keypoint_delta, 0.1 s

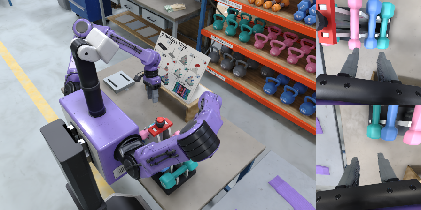R 198 869 695, 0 100 0, -79 0 61, 41. L -33 836 912, 3 96 -29, -53 26 81, 41. Base. Camera 1181, -1 70 72, 100 1 0

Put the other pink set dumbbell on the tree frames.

R500500500501500500501501500 L505461516495500545493519539 B500500500
